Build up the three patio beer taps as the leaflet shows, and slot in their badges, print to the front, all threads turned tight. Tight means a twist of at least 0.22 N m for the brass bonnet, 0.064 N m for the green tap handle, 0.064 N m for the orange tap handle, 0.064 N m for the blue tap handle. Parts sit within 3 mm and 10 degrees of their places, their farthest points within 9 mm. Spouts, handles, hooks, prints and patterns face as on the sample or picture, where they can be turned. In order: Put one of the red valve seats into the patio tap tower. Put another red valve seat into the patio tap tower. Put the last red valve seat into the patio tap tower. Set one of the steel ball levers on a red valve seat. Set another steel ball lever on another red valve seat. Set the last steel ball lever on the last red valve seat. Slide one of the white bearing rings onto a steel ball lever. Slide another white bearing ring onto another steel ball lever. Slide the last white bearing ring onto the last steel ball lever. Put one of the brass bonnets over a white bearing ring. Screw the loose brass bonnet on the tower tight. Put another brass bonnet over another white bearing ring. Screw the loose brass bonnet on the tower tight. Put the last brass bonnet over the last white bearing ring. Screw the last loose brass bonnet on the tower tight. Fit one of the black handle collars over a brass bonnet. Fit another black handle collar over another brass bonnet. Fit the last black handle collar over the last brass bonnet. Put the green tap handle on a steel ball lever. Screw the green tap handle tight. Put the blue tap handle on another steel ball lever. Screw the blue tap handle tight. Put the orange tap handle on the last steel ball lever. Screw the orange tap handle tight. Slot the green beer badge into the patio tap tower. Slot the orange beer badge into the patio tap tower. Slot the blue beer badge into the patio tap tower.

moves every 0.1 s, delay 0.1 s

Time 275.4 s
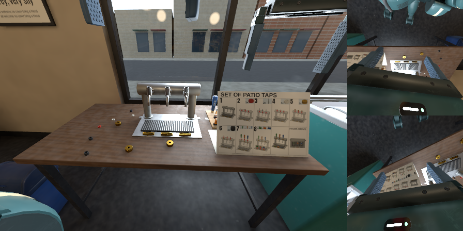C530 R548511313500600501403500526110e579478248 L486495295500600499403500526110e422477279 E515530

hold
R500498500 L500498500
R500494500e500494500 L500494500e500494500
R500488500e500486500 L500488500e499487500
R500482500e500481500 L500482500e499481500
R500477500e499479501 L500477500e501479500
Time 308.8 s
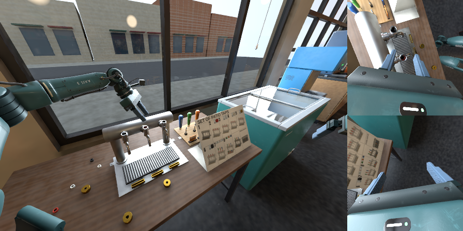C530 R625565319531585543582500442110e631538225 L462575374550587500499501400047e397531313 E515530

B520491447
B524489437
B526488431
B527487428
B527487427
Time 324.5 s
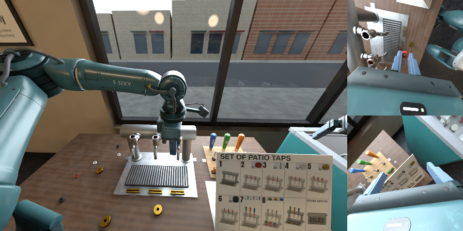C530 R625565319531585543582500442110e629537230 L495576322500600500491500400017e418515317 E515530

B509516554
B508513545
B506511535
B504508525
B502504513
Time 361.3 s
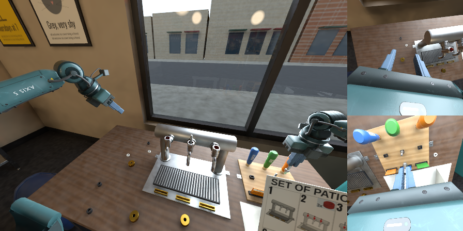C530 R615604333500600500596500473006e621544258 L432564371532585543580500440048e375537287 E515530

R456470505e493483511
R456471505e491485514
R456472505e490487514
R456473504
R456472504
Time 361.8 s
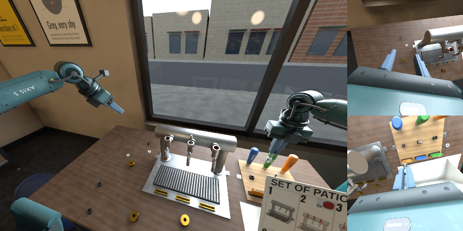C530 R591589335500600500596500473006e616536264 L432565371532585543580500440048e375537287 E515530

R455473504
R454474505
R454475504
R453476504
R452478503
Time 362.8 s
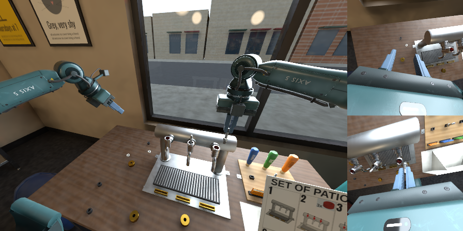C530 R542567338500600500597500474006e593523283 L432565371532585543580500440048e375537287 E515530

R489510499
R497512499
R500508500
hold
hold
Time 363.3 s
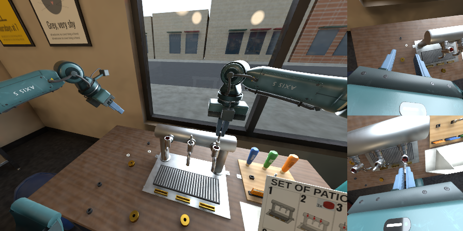C530 R539571337500600500597500474006e592525285 L432565371532585543580500440048e375537287 E515530

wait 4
R502501503
R503502505
R502504504
R501507502
R500510500
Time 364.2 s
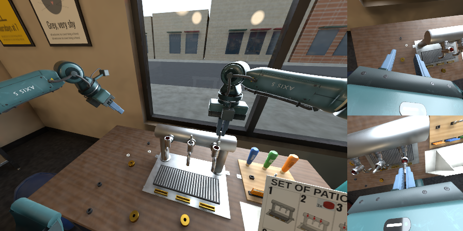C530 R540573339500600500597500474006e591526285 L432565371532585543580500440048e375537287 E515530

R500512499
R500513500
R500514500
R500514500
R500513500
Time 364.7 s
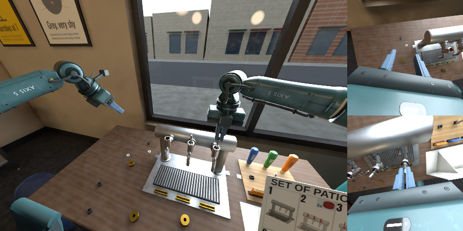C530 R540580339500600500597500474006e592530285 L432565371532585543580500440048e375537287 E515530

R500510500
R500507500
R500504500
hold
hold
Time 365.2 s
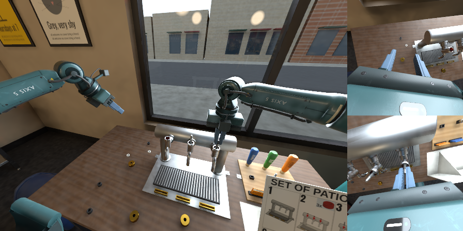C530 R540583339500600500597500474006e593531286 L432565371532585543580500440048e375537288 E515530

R500504500500500500514
hold
hold
hold
hold
hold
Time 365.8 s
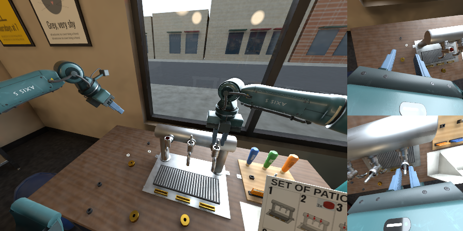C530 R540584339500600500597500474020e593531286 L432565371532585543580500440048e375537287 E515530

R500493500
R501486500
R505482498
R511483496
R525489491
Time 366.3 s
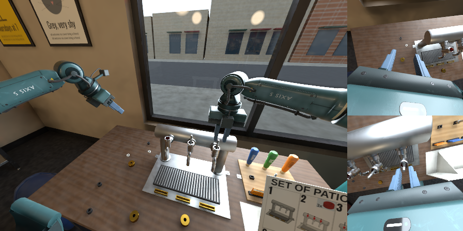C530 R542577338500600500597500474020e594528284 L432565371532585543580500440048e375537287 E515530

R538497487
R546507484
R549514484
R549519484499499500500
R549522485
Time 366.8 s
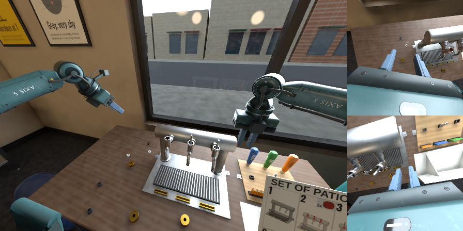C530 R566581330500600500597500474020e611532270 L432565371532585543580500440048e375537287 E515530

R548524486499499500500
R548525487500498500500e521512472
R546527487e519510471
R546528487500498499500
R546529488500498500500
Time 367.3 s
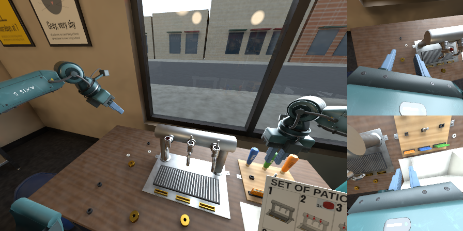C530 R592595323500600500597500477020e622539255 L432565371532585543580500440048e374537287 E515530

R545530489500498500500
R545530489500498500500
R545529489500498500500
R546529488500498500500
R545529488
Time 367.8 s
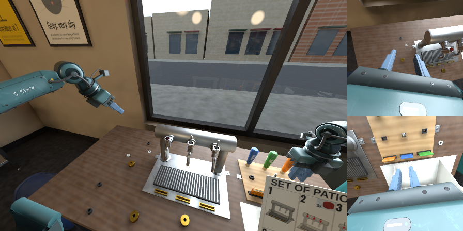C530 R616612317499600500598500481020e627546243 L432565371532585543580500440048e375537287 E515530

R543526489500499499500
R539522490
R529516493
R518509496
R508503498
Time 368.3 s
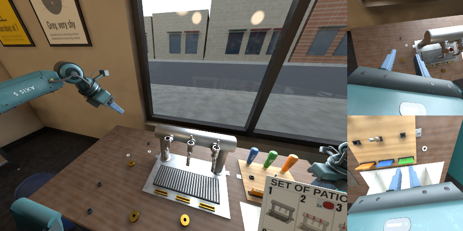C530 R634622313500600500598500482020e628550240 L432565371532585543580500440048e374537287 E515530

hold
R500500500
hold
B500500501
B497505510
B492512527
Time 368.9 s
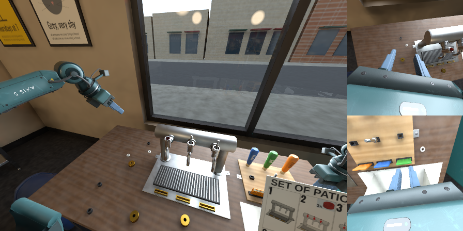C530 R635623312500600500598500482020e627550239 L432565371532585543580501440048e374537287 E515530

B487520545
B483524556
B482526559
B484524554
B487519543
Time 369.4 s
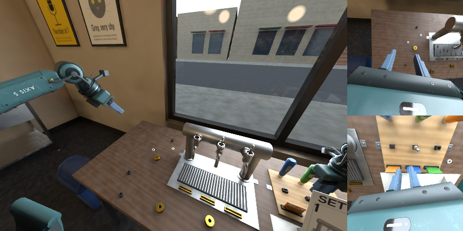C530 R635622313500600500598499482020e628550240 L432565371532584543580500440048e375537287 E515530

B492511525
hold
hold
hold
hold
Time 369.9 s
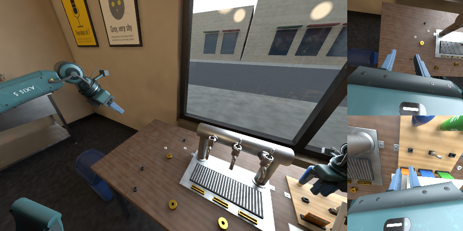C530 R635622312500600500598500482020e628550240 L432565371532585543580500440048e374537287 E515530

hold
hold
hold
R506499498500500500506
R513498496
R525498494
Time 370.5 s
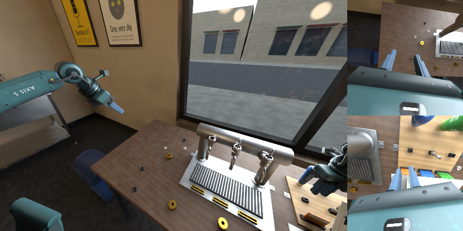C530 R637622312500600500598499482024e628550239 L432565371532585543580500440048e375537287 E515530

R536500492
R543502491
R544503491500499500500
R535505492
R524507494
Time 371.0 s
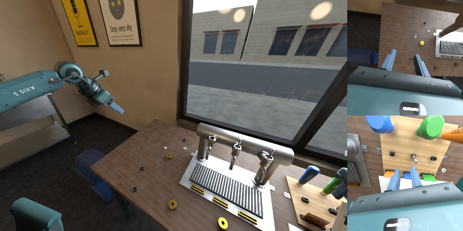C530 R657623308500600500598500482026e628551240 L432565371532585543580500440048e374537287 E515530

R513510497
R504511500
R500507501
hold
hold
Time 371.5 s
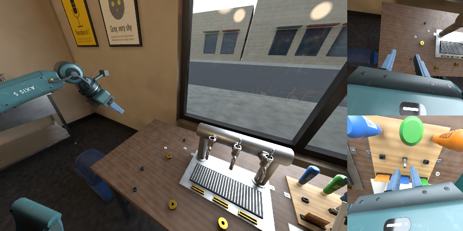C530 R661627307500600500598500483026e627553242 L432565371532585543580500440048e375537287 E515530

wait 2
R500501500
R500503501
R500508501
R500511501
R500513501
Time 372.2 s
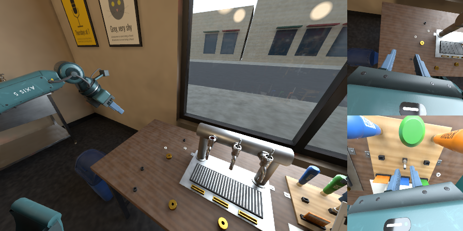C530 R661630307500600500598500483026e627555243 L432565371532585543580500440048e375537287 E515530

R500512500
R500510500
R500508500
R500505500
hold
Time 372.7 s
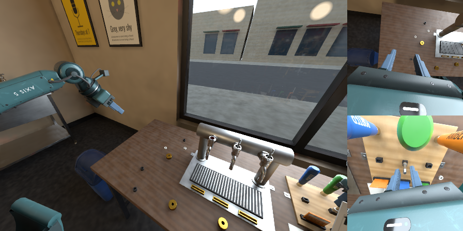C530 R661635307500600500598500483026e626557245 L432565371532585543580500440048e375537287 E515530

hold
R500500500500500500474
hold
hold
hold
hold
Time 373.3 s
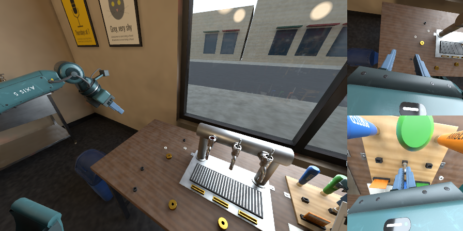C530 R661635307500600500598500483007e626557245 L432565371532585543580500440048e375537287 E515530

hold
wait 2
R500494500
R500486500
R498478500
R494472500
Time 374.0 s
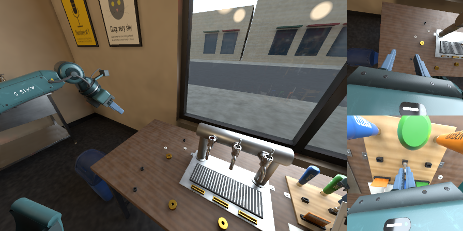C530 R661631307500600500598500483006e627554243 L432565371532585543580500440048e374537287 E515530

R483468500
R473466500
R465466500
R460466500e504486485
R458468500e503488489
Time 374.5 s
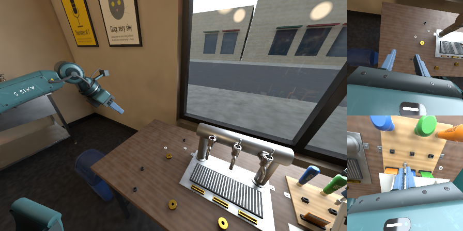C530 R648613307501600500598499483006e629547234 L432565371532585543580500440048e375537287 E515530

R457469501e500490494
R457470502
R456471503
R455472504
R455473505
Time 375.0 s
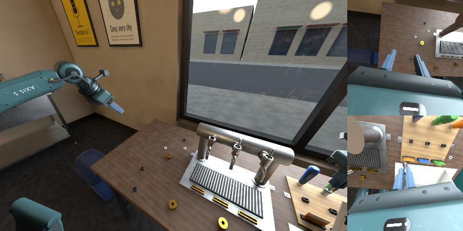C530 R625597308501600500598499483006e629543233 L432565371532585543580500440048e375537287 E515530

R455474507
R454475508
R454476509
R454476511e491486527
R454477513e489485529
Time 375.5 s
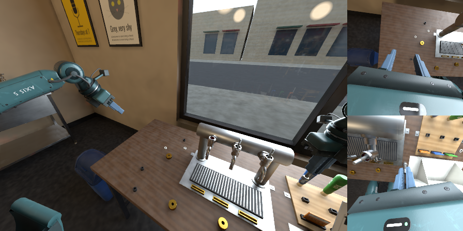C530 R600583312501600500598499483006e626537244 L432565371532585543580500440048e375537287 E515530

R454479515e486486532
R455481517e483485533
R455482519500499500500e480485534
R455484521
R456485524
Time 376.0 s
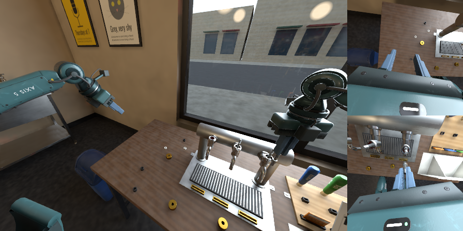C530 R575572320501600499599499484006e616530262 L432565371532585543580500440048e375537287 E515530

R457488527
R458490530
R459493533
R461496535
R465500536
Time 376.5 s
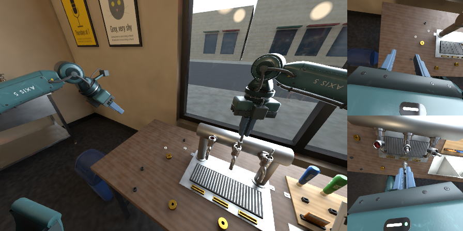C530 R552567336500600499599500484006e597526281 L432565371532585543580500440048e375537287 E515530

R469503536
R477506531
R486509523
R494512512
R499513504
